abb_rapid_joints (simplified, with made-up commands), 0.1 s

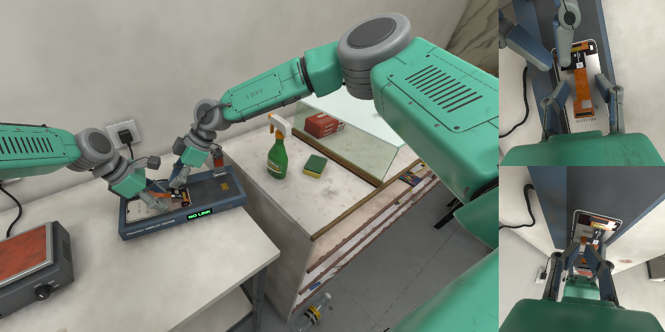R joints 103 25 54 82 141 35 -56, 601 -89 98, 10 59 -80, -99 15 0, 9. L joints 103 -3 40 61 -16 -44 -75, 588 -43 61, -7 -45 -89, -99 16 0, 45. Torso joints 313. Base. Head -30 40. Camera 116 -44 527, 66 -38 -65, -50 -87 0
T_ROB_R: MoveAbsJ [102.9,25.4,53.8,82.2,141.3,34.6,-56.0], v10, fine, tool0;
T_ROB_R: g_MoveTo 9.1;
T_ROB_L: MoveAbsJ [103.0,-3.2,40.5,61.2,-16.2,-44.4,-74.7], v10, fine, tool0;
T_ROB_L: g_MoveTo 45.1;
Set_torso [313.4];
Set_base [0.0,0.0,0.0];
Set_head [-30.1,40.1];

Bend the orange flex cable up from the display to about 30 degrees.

T_ROB_R: MoveAbsJ [102.1,26.1,54.9,81.9,141.3,35.4,-56.4], v50, fine, tool0;
T_ROB_R: g_MoveTo 5.9;
T_ROB_L: MoveAbsJ [102.0,-3.4,40.2,60.7,-16.4,-43.8,-75.0], v50, fine, tool0;
T_ROB_L: g_MoveTo 44.4;
Set_base [0.1,0.1,0.0];
